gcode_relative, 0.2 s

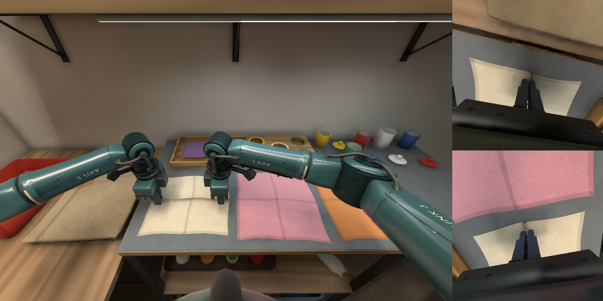R 462 16 13, 0 -1 -100, -100 1 0, 3. L 460 215 13, 0 0 -100, 100 0 0, 4. Base. Head 0 38. Camera 115 0 480, 79 0 -61, 0 -100 0

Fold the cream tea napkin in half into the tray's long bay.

T1 G91 G1 X0.0 Y0.0 Z0.0 A0.0 B0.0 C0.0 S6.6
T2 G91 G1 X0.0 Y0.0 Z0.0 A0.0 B0.0 C0.0 S6.9
